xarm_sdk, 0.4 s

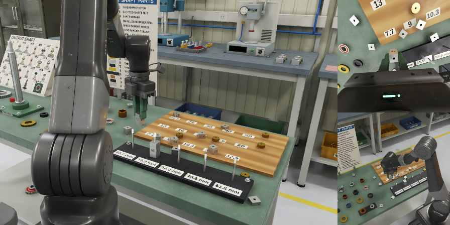R 501 169 99, 1 0 -100, -30 -96 0, 24. Base. Camera -254 -365 468, 81 45 -37, 50 -87 2
arm.set_servo_cartesian([501.1, 168.7, 99.2, -179.9, -0.4, -17.2])
arm.set_gripper_position(183)
base.move(0.0, 0.0, 0.0)

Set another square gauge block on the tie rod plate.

arm.set_servo_cartesian([433.4, 148.2, 127.6, -180.1, -0.1, -2.5])
arm.set_gripper_position(0)
